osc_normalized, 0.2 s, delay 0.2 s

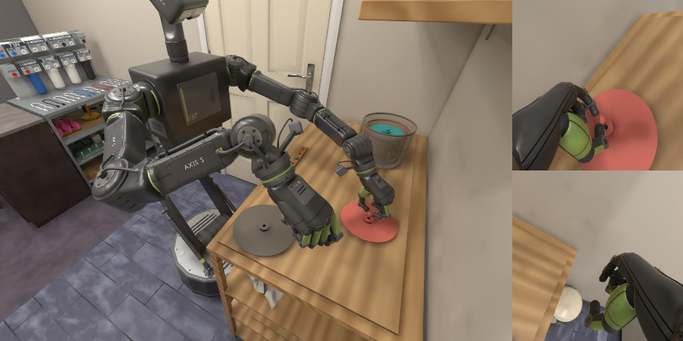R 644 -211 253, 4 1 -100, 100 0 4, 20, tips 16 23 106, 17 72 107, 6 44 74, -10 40 66, -21 39 60. L 705 126 52, 3 -1 -100, -98 21 -3, 6, tips 18 -32 107, 19 -61 108, 7 -45 63, -10 -43 56, -22 -42 51. Base. Camera 751 -480 635, -51 59 -62, 77 63 -3

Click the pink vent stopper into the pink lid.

[-0.003, 0.003, 0.002, 0.000, 0.000, 0.000, 0.58, 0.000, 0.000, 0.000, 0.000, 0.000, 0.000, 0.000, 0.000, 0.000, 0.000, 0.000, 0.000, 0.000, 0.000, 0.000, 0.001, 0.002, 0.001, -0.008, -0.006, 0.003, 1.00, -0.001, 0.016, 0.011, -0.006, -0.021, 0.010, 0.000, 0.000, 0.000, 0.000, 0.001, -0.006, 0.000, 0.000, 0.000, 0.000, 0.000, 0.000]
